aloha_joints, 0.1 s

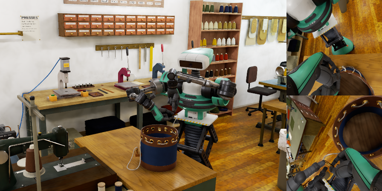R joints 81 31 -70 82 127 -85 65, 415 27 1120, -83 53 -15, 40 39 -83, 0, tips 17 38 124, 16 57 125, 7 45 62, -10 43 56, -22 42 51. L joints 112 24 -85 91 119 -105 -98, 421 41 1160, 41 9 -91, 89 16 42, 8, tips 15 -30 124, 16 -63 125, 6 -43 75, -10 -40 66, -21 -39 59. Torso joints 297. Base. Camera 2010 835 1708, -81 -52 -25, -54 84 2
[1.949, 0.420, -1.479, 1.580, 2.070, -1.829, -1.702, 0.08, 0.015, -0.030, 0.124, 0.016, -0.063, 0.125, 0.006, -0.043, 0.075, -0.010, -0.040, 0.066, -0.021, -0.039, 0.059, 1.421, 0.545, -1.224, 1.431, 2.215, -1.492, 1.132, 0.00, 0.017, 0.038, 0.124, 0.016, 0.057, 0.125, 0.007, 0.045, 0.062, -0.010, 0.043, 0.056, -0.022, 0.042, 0.051, 0.297, 0.000, 0.000, 0.000]

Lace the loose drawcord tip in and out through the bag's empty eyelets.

[1.971, 0.429, -1.510, 1.667, 2.027, -1.826, -1.856, 0.08, 0.015, -0.030, 0.124, 0.016, -0.064, 0.125, 0.006, -0.043, 0.075, -0.010, -0.041, 0.065, -0.021, -0.039, 0.059, 1.488, 0.408, -1.253, 1.218, 2.158, -1.664, 0.908, 0.00, 0.019, 0.049, 0.120, 0.018, 0.047, 0.121, 0.007, 0.044, 0.063, -0.010, 0.042, 0.056, -0.022, 0.042, 0.051, 0.298, 0.000, 0.000, 0.000]
